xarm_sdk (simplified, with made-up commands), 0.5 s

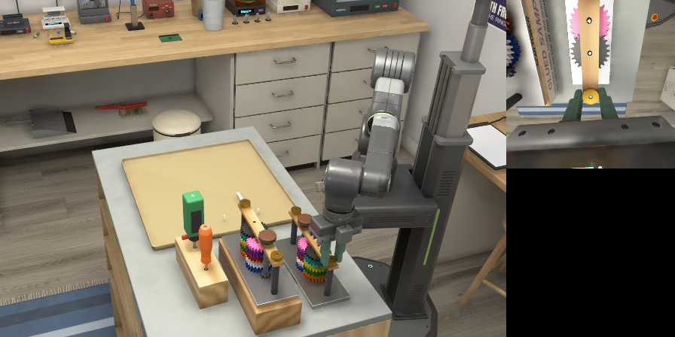R 317 559 127, 0 0 -100, -95 -31 0, 26. Base. Camera 657 1629 1084, -12 -83 -55, -99 12 3
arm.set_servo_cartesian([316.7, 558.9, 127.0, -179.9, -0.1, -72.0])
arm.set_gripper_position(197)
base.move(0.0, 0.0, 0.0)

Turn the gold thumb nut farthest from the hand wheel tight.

arm.set_servo_cartesian([316.5, 559.0, 129.9, -180.1, 0.0, -77.5])
arm.set_gripper_position(0)
base.move(0.0, 0.1, 0.0)
